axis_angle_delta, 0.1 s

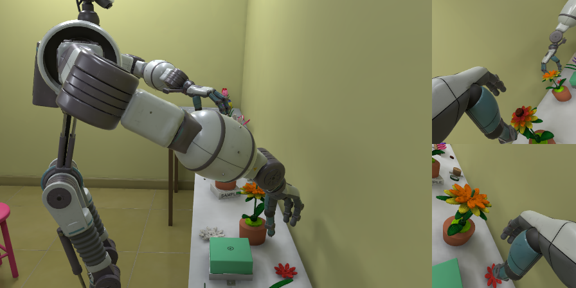R 541 -555 141, 6 1 -100, 91 40 6, 66, tips 22 15 153, 34 101 155, 9 101 155. L 517 10 325, 34 -42 -84, -52 66 -54, 92, tips 21 -2 153, 34 -114 154, 9 -114 154. Camera 31 -1378 692, 32 89 -31, 95 -32 4

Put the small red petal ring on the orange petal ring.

right position: 0.4 -2.3 -4.8; rotation: -0.22 0.56 0.80 2.5; gripper: 6.5; thumb: 0.0 0.0 0.0; index: 0.0 0.0 0.0; middle: 0.0 -0.1 0.0
left position: 0.0 0.0 0.0; gripper: 9.2; thumb: 0.0 0.0 0.0; index: 0.0 0.0 0.0; middle: 0.0 0.0 0.0
